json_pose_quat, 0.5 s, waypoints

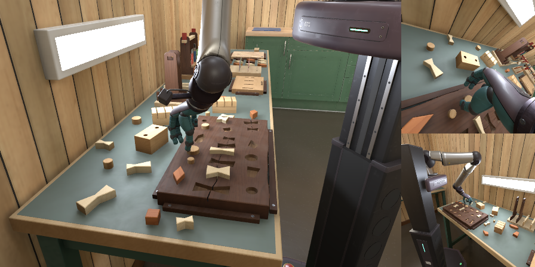R 356 -217 72, 0 0 -100, 17 -99 0, 36, tips 15 21 124, 24 72 125, 6 72 125, -10 40 66, -21 39 60. Base. Camera 583 432 429, -36 -83 -43, -92 40 -1
{"arm": {"position": [0.356, -0.217, 0.072], "rotation": [0.001, 0.996, 0.084, 0.001], "gripper": 0.036, "thumb": [0.015, 0.021, 0.124], "index": [0.024, 0.072, 0.125], "middle": [0.006, 0.072, 0.125], "ring": [-0.010, 0.040, 0.066], "little": [-0.021, 0.039, 0.060]}, "base": [0.000, 0.000, 0.000]}

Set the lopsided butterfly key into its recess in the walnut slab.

{"arm": {"position": [0.467, -0.235, 0.073], "rotation": [0.001, 0.997, -0.073, -0.001], "gripper": 0.028, "thumb": [0.015, 0.026, 0.124], "index": [0.024, 0.069, 0.125], "middle": [0.006, 0.068, 0.125], "little": [-0.021, 0.039, 0.059]}}
